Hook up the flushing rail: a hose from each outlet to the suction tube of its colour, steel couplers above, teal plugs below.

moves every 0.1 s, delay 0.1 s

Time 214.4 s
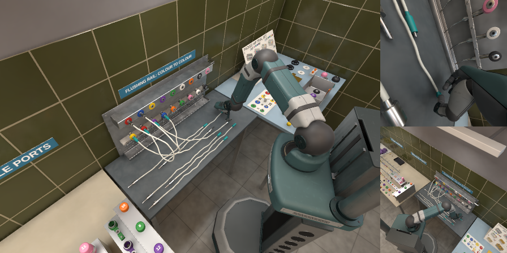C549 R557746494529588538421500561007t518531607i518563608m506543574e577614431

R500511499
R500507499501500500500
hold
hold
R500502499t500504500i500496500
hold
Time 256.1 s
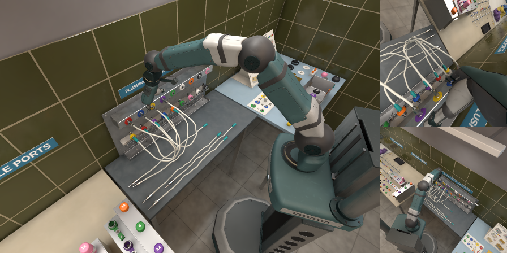C549 R465663427513579560440554441069t516489623i515603625m507544574e550576380

R547513513500515507500t500513494i500491498
R550516514500516507500t500512486i500491488
R551518514501516507500t500510485i501488482
R550520515501516508500t501511489i501490485
R549523515501517507500t501512495i501491493
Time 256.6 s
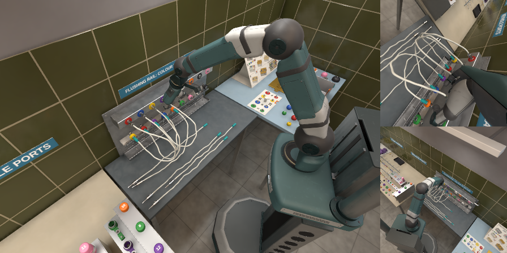C549 R489670433518581556421546460034t516513612i516581615m507544574e564565379

R547525516500517507500t501509498i501490499
R547526516501517507500t501510499i501488500
R546528516501516507500i501495500
R546530516501516506500i501495500
R544532517501516506500t500499500i500499499
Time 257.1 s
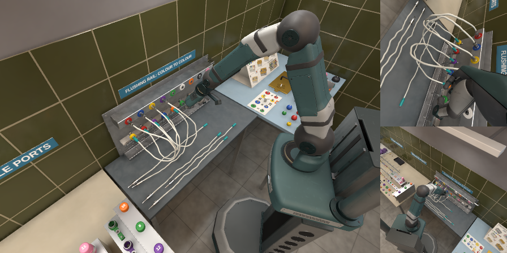C549 R514683441523583551407534487012t517528607i517566608m507544574e572562383

R543532517501517507500t499496499i500495498m500500499
R542534517502517507500t500499500i500498500m499500500
R541535517502516506500t500501499i500498499
R541536517502516506500t501507498i501495498m500500497
R540536517502516506500t500501500i500499500m501500500
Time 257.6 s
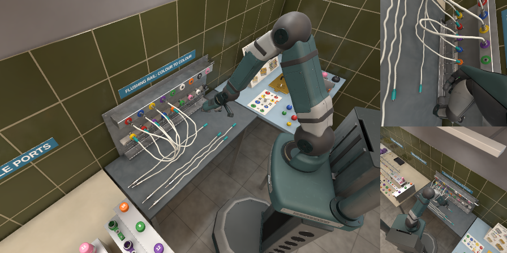C549 R536701449527585545404522517010t517528606i518562607m506544574e573568395

R539537517502516506500t500504499i500496499m500500499
R538538518502515506500t500500502i499503502m500500502
R538539518503515506500t500500501
R537539517503515506500
R537539517503515506500i500501500
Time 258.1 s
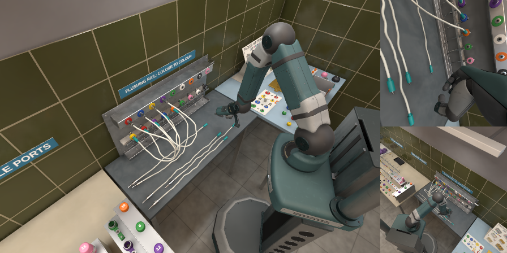C549 R556721458530587539411510544006t518532606i518561608m506544574e574584414

R535538516503514505500
R528531513503511504500
R520522510502508503500
R511511505
hold
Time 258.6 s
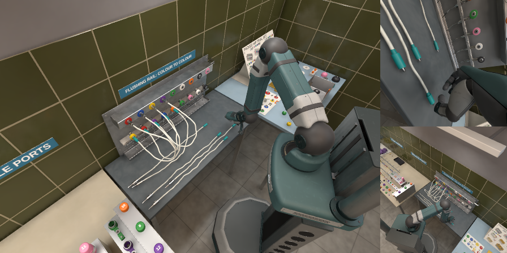C549 R571738465530588536423500564007t518532606i518562608m506544574e581602428

hold
hold
hold
R498509498
R496517497
R497519497501499500500
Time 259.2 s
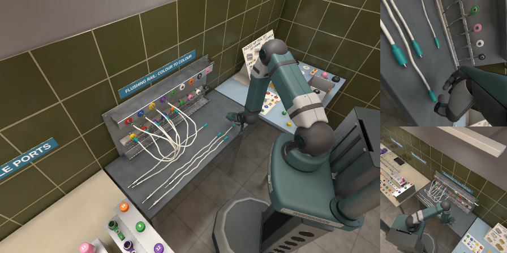C549 R572741465530588536423500564007t518532606i518562608m506544574e581604429

R498517498
R499515498
R499512498
R499507499
hold
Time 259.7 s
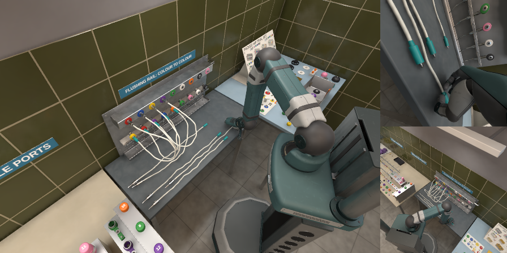C549 R571749464530588538423499563006t517532606i518562607m506544574e579613432

hold
Rt501504501i500496501
R501502500
hold
R501503500t501502500i501496501
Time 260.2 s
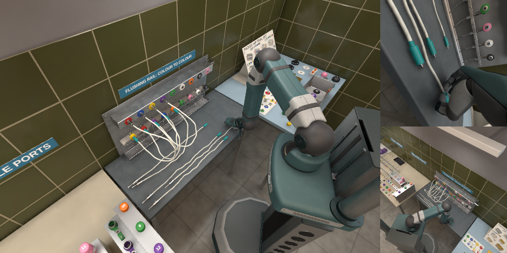C549 R571749464530588538423499563002t517535606i518559607m506544574e579613432

Ri500496501
Rt500497500i500496501
Rt501502499i501497499
R502502499t502513493i503488493m500500497
R502499499t503523486i504481486
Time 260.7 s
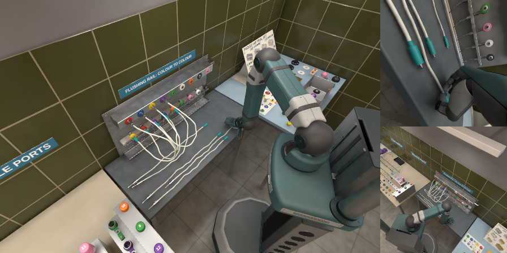C549 R571749464530588538423499563000t518536605i519555607m506544574e579613432

R501493500t503524483i505478483m500500497
R500485500t504522485i505479485m500500497
R500479500t503518488i504482488m500500497
R500479500t502515491i503485491m500500497
R500483500t501512494i502488494m500500497
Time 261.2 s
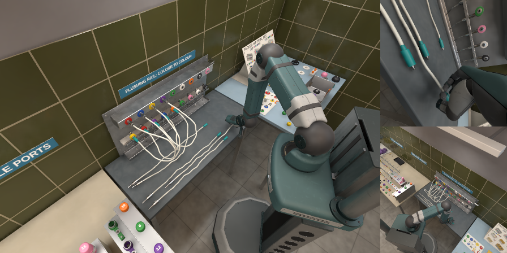C549 R571743464530588538423499563000t518538605i519554607m507544569e579608430

R501490500t501511494i502489494m500500497
Ri502488494m500500497
hold
Rt502512493i502488493m500501497
hold
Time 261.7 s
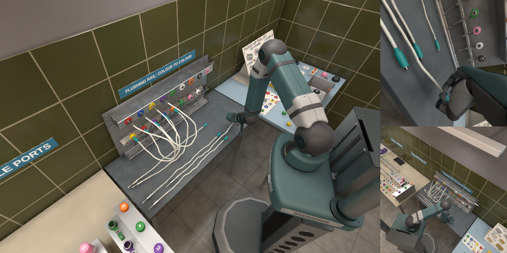C549 R571739464530588537423499563000t518538606i519554608m507544564e580603429

hold
R491496500499496498500
R482492501498492495500
R475488501497487492500
R470486500497485491500
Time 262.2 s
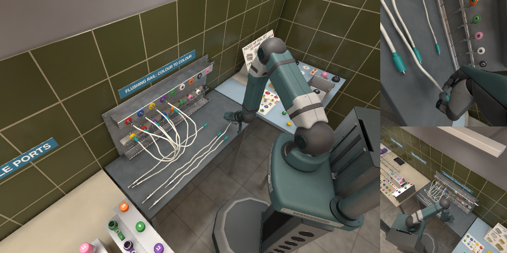C549 R567737464531587538418504557000t518538606i519554608m507545562e578601427

R469485499497484491500
R469486499497484490500
R470486498497483490500
R470486498497483490500
R471487497497484491500
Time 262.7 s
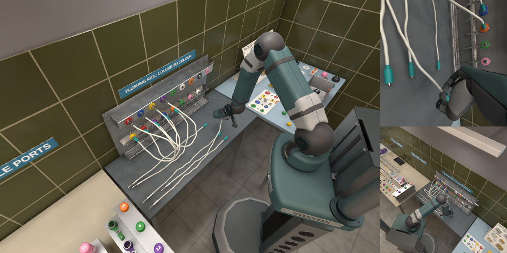C549 R551729464534583544407523529000t518538606i519554608m507545562e571592419

R471487497497484491500
R472487496497484491500
R472487496497483491500
R473488496497483491500
R473488496497483491500
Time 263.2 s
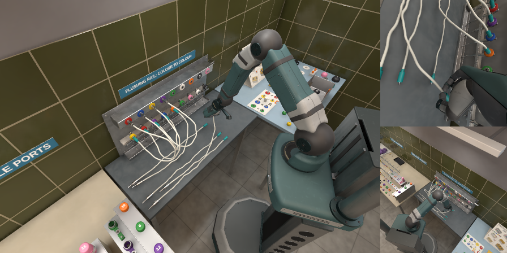C549 R537722463534579550408540499000t518538606i519554608m507545562e566587412

R473488496497483491500
R474488496497483491500
R474489497497483491500
R474489497497484492500
R473490497497484492500
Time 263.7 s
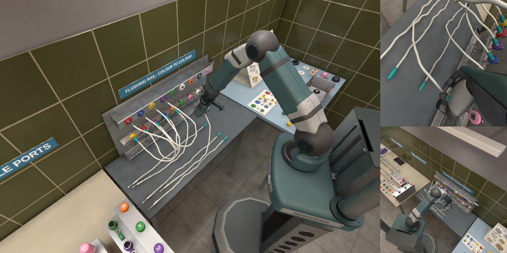C549 R523716461530577556421553470000t518538606i519554608m507545562e561586407

R472490499496483492500t502516491i503486491
R472491502496483492500t502514492i503487492
R472492505496484492500t502517490i503484490
R475495509497488494500t503519488i504482488
R480497511498493497500t503522485i504480485
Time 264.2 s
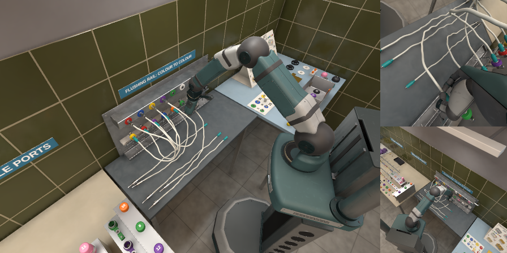C549 R508711462525576560442561446000t518538606i519554608m507545562e554590405

R489499508499497499500t504524483i505478483
R496500503t503521486i504481486
Rt502517489i503484489m500501498
R500500500500500500500t502513492i503487492
R500500500t502513493m500500499
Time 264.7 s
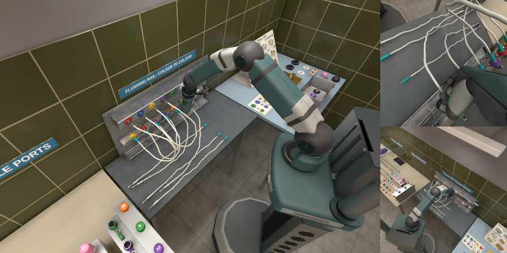C549 R504711465524577560446562443000t518538606i519554608m507546561e552594406

Ri503488493m500500501
hold
hold
R496500502
R493501504500499500500
R493501504
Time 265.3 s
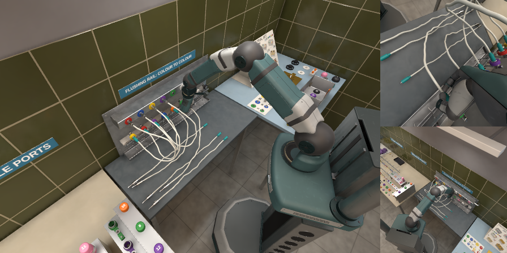C549 R504711465524577560446562443000t518538606i519554608m507546562e552594406

R496500503
R497499503
R496499504
R494499506
R491498508t502515491i503486491m500499501
